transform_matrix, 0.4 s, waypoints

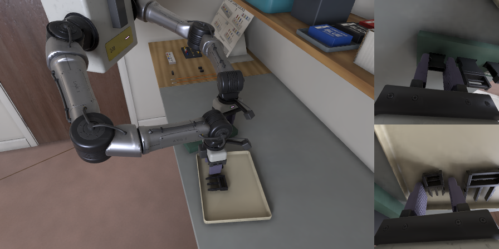R 558 -322 18, 0 0 -100, 47 -88 0, 41. L 565 -138 58, 0 0 -100, -72 -70 0, 28. Camera 633 -827 642, -23 72 -66, 96 29 -2
right matrix: 0.881 0.474 -0.001 0.558 0.474 -0.881 0.003 -0.322 0.001 -0.003 -1.000 0.018; gripper: 0.041
left matrix: 0.698 -0.716 0.002 0.565 -0.716 -0.698 0.003 -0.138 -0.001 -0.004 -1.000 0.058; gripper: 0.028

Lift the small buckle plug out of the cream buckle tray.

right matrix: 0.881 0.474 -0.002 0.558 0.474 -0.881 0.003 -0.322 0.000 -0.004 -1.000 0.018; gripper: 0.022
left matrix: 0.698 -0.716 0.010 0.564 -0.716 -0.698 0.006 -0.138 0.003 -0.011 -1.000 0.050; gripper: 0.038
